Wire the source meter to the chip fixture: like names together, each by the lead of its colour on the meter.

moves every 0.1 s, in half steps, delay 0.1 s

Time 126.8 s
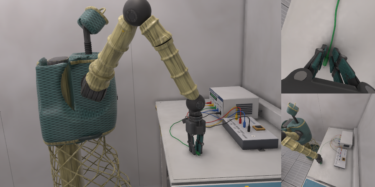C514 R558642543500600500596500527021e496482532

R500500500
hold
hold
hold
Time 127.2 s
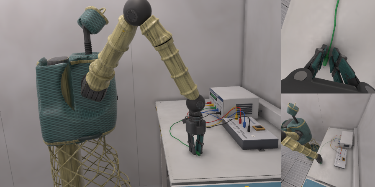C514 R558642543500600500596500527021e496482532

hold
hold
R498500502500500500479
hold
hold
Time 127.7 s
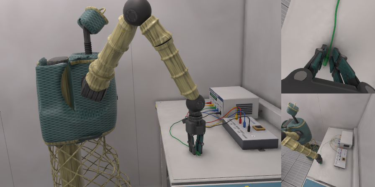C514 R558642543500600500596500527016e496482532

hold
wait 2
R499484506
R498468512
R494454517500508502500
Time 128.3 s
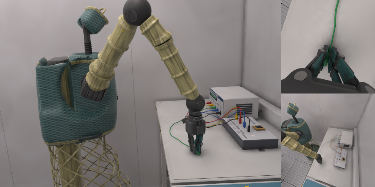C514 R558641544500600500596500527011e495481532

R493446519501516504500e470470516
R496448519499528504500e475470524
R502450518499538504500e482470531
R513446518501548504500
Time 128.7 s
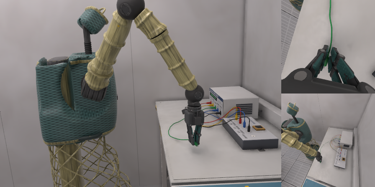C514 R557631547499600500599501515011e489474536

R525442521502556502500
R539448519503560495500
R553456515505560489500e499480540
R564466509506558483500e500488526
